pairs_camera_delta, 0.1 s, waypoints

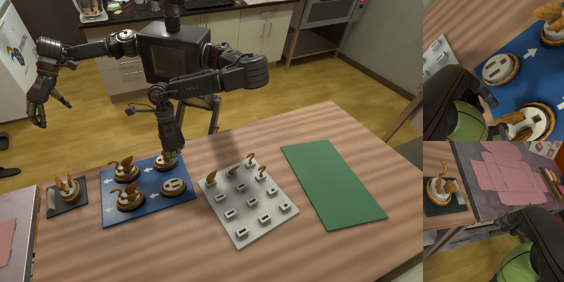R -561 -94 801, -2 69 72, -38 66 -64, 96, tips 15 -12 123, 21 106 124, 4 106 125, -13 107 122, -28 104 102. L -156 43 810, -10 53 84, -36 -81 46, 12, tips 15 -27 125, 15 -66 125, 7 -43 74, -10 -40 66, -21 -39 59. Base. Camera 728, 2 -68 -73

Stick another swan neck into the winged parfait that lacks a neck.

R: position x=+0 y=+0 z=+0 rotation rx=+0.1 ry=-0.5 rz=-0.1 | L: position x=+39 y=-3 z=-24 rotation rx=+0.1 ry=+0.3 rz=+0.3 grip=+1 thumb thumb_x=+0 thumb_y=+0 thumb_z=+0 index index_x=+0 index_y=+0 index_z=+0 middle middle_x=+0 middle_y=+0 middle_z=+0 ring ring_x=+0 ring_y=+0 ring_z=+0 little little_x=+0 little_y=+0 little_z=-1 | base forward=+0 left=+1 turn_left=+0.0
